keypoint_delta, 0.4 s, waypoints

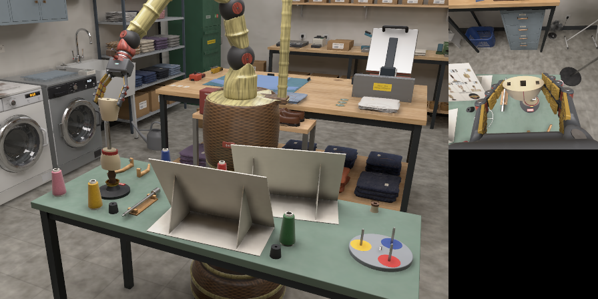R -443 400 1592, -23 77 -59, -93 0 36, 88. Base. Camera 805, 0 35 94, 100 -1 0

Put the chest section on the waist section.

R480507534489498503509498495 B500500500
